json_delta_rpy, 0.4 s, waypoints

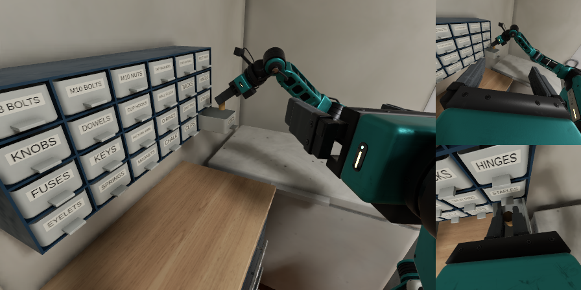R 677 -231 334, 79 0 -62, 0 -100 0, 20. L 352 178 470, 43 -90 -11, -90 -42 -7, 94. Camera 380 435 556, 37 -79 -48, -91 -42 0

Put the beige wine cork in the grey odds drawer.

{"right": {"position": {"x": 17.7, "y": 0.9, "z": -43.7}, "rotation": {"roll": 0.0, "pitch": -0.1, "yaw": 0.0}, "grip": 0.00}, "left": {"position": {"x": 0.3, "y": -0.1, "z": -0.1}}}
